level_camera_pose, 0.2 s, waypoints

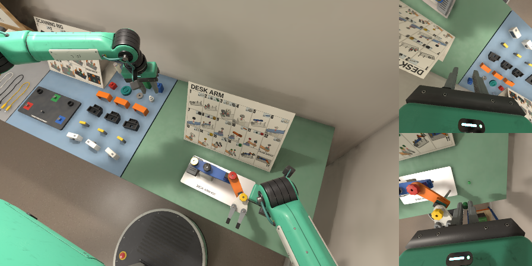R 128 769 93, 1 100 1, 89 0 -45, 13. L -258 647 492, 0 100 0, -100 0 5, 37. Base. Camera 968, -10 90 42, 99 11 0
R532692273501600501589500455013 L435662373500600500400500505037 B500500500

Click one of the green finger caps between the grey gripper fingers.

R522687270500600500589500455000
